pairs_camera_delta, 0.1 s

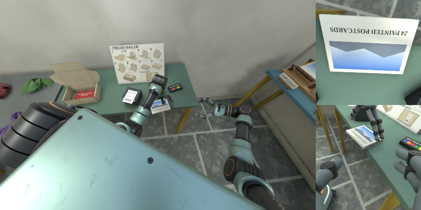R 262 15 683, -87 -13 48, 34 -86 39, 79, tips 0 -48 146, 12 48 146, -12 48 147. L 12 -11 799, 0 53 85, -96 25 -15, 126, tips 0 97 130, 12 -96 133, -12 -96 133. Base. Head 28 58. Camera 713, 0 -53 -85

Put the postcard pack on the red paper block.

R: position x=+0 y=+0 z=+0 grip=+1 middle middle_x=+0 middle_y=+0 middle_z=+0 | L: position x=-1 y=+10 z=+16 rotation rx=+0.3 ry=+0.2 rz=-0.1 thumb thumb_x=+0 thumb_y=-1 thumb_z=+0 index index_x=+0 index_y=+0 index_z=+0 middle middle_x=+0 middle_y=+0 middle_z=+0 | base forward=+0 left=+0 turn_left=+0.0
